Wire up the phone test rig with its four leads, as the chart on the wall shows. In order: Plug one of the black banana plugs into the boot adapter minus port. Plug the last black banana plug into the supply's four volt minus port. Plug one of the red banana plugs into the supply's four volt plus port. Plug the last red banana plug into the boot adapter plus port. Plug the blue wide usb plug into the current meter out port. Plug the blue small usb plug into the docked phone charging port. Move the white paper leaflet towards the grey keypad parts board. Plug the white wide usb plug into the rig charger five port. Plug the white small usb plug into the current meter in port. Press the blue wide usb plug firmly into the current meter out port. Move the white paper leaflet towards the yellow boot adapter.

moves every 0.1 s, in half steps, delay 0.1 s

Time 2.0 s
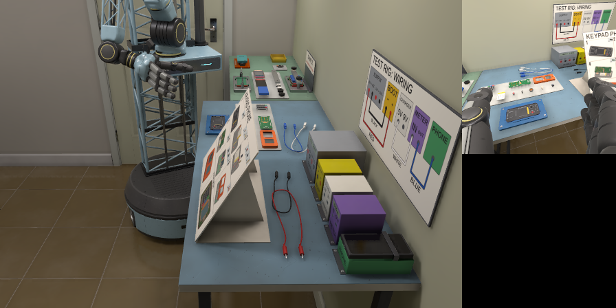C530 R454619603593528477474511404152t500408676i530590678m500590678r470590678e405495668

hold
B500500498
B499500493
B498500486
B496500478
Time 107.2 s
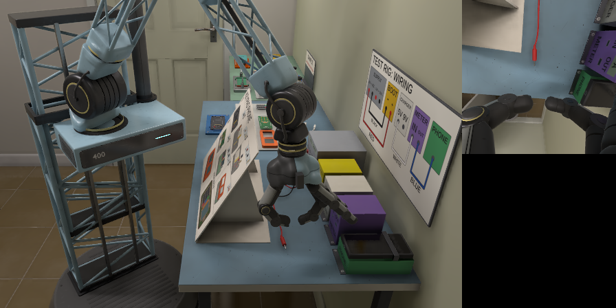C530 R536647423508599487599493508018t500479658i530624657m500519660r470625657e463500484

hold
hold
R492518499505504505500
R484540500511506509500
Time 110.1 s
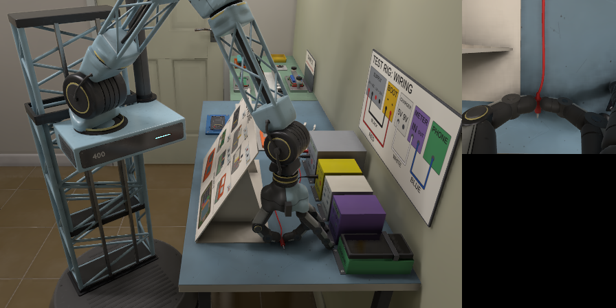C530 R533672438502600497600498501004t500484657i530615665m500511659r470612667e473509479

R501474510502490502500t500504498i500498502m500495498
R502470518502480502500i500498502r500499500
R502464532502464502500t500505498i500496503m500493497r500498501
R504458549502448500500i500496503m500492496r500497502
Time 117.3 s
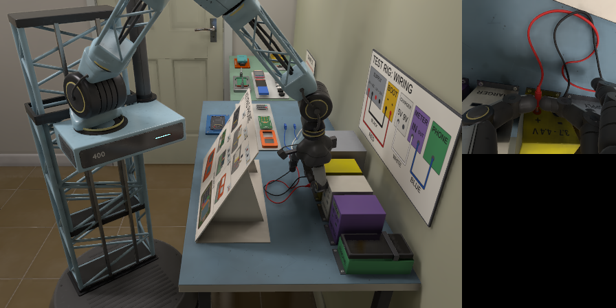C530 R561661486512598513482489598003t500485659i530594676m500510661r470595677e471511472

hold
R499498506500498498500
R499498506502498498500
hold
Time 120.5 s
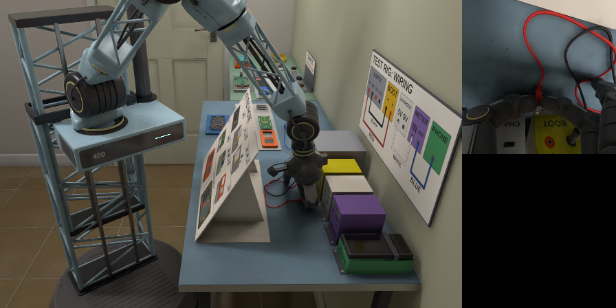C530 R556671481515597518486484598003t500486658i530595676m500512662r470595677e470515464

hold
Rt500498500m500501500
Rt500498500i500501499m500502500r500502499
Rt500496500m500504500
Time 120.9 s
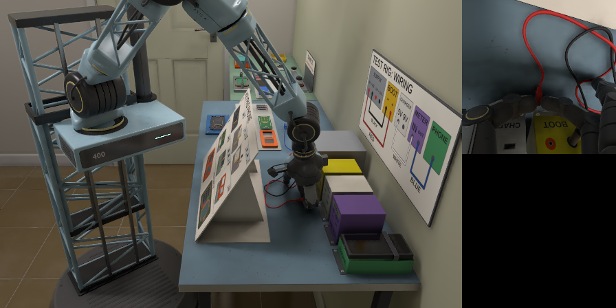C530 R556671481515597519486483598005t500485657i530595676m500513662r470595677e470516464

Rt500493500i500513493m500507499r500512493
Rt500493500i500520488m500507499r500517490
Rt500495500i500529481r500517490
Ri500520486r500516489
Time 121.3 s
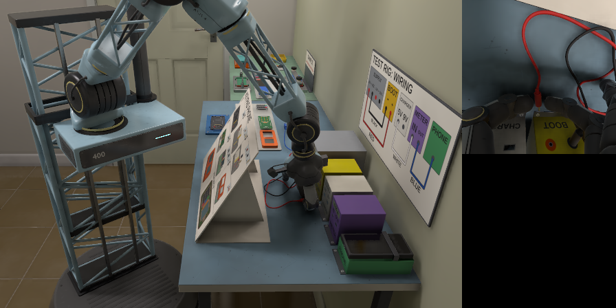C530 R555671481515597518486484598017t500478657i530609668m500519661r470608670e470516464

Ri500510493r500513490
Rr500510492
Rt500500501
R498500500i500501499
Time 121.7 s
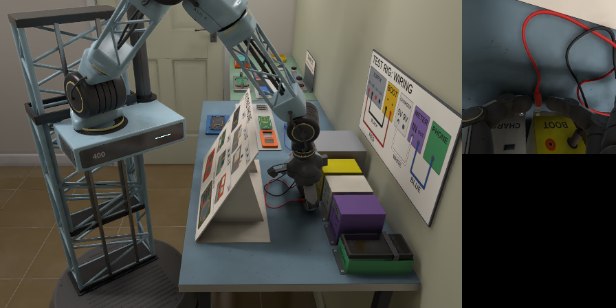C530 R556671481515597518486484598021t500477657i530624658m500521661r470623658e470515464

R492500499496500500500i500501499
R488498499492500497500
R484498500488500497500
R484498498490500499500
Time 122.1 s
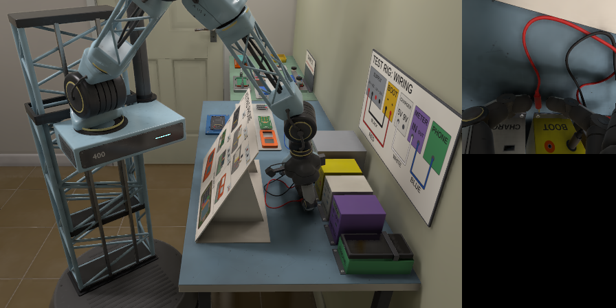C530 R554671481516598515486487598020t500477658i530625657m500521661r470624657e470514466

R490500499494500501500
hold
hold
hold
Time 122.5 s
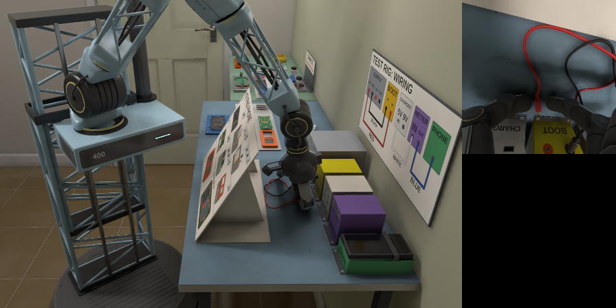C530 R552671481516598511486491599020t500477658i530625657m500521661r470624657e470511471

R500502500498496500500
R500504498496492502500
R502506498494490501500
R504506500494490501500
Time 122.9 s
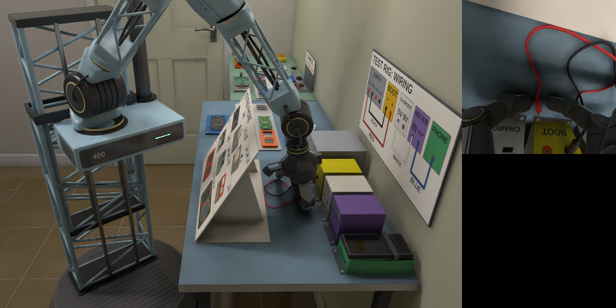C530 R552672480515598510482493598020t500477658i530625657m500521661r470624657e471512471

R502506500496490503500
R502506498496492503500
R500506498498494502500
R500504500
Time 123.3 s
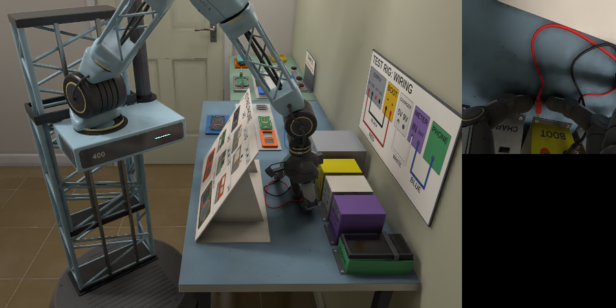C530 R553672480513599507477496597019t500478657i530625657m500521660r470624657e473512473

R500504500
Rt500500501m500498500
Rt500503501m500495500
hold
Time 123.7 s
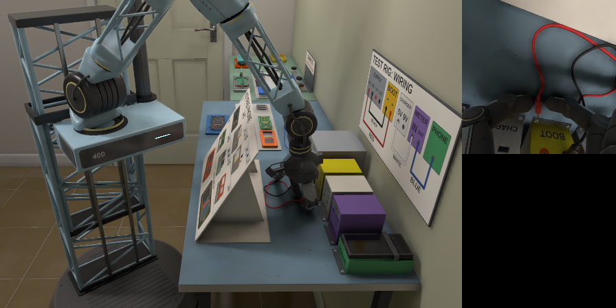C530 R553672480513599507476496597018t500478657i530625656m500520660r470624657e473512473

Rt500504501m500495500
Rm500495500
Rt500503501m500495500
Rt500503501m500495500
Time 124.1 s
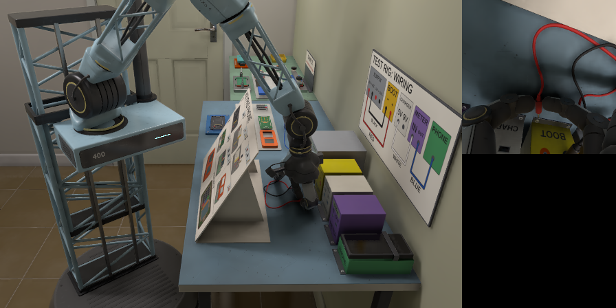C530 R553672480513599507476496597009t500482657i530625656m500514660r470624657e473512473

Rt500503500m500495500
Rt500499500i500499501m500498499
Rt500502499i500495504m500495497r500497503
Ri500493506m500494497r500493506
